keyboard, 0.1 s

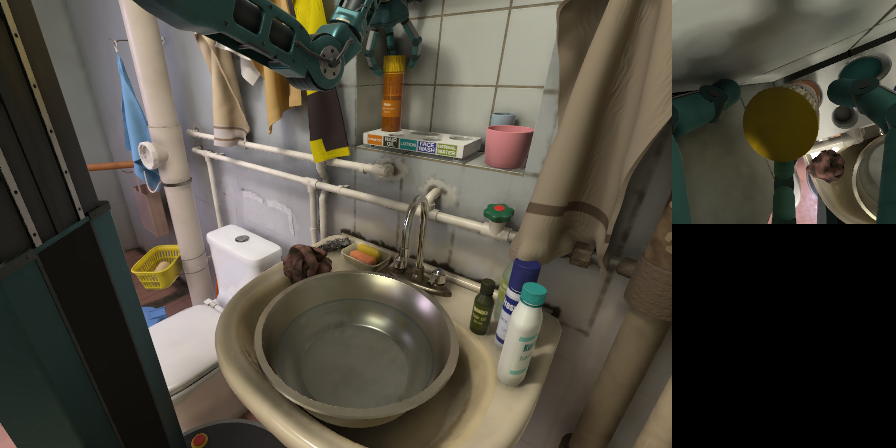R 148 -9 944, 23 91 34, -4 36 -93, 75, tips 0 -46 153, 40 23 152, -40 23 153. Base. Camera 577, -1 42 91, 100 1 0

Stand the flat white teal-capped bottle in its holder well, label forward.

> a4 r10 s6 x5 thumb 0 5 0 index -5 -2 0 middle 4 -2 0
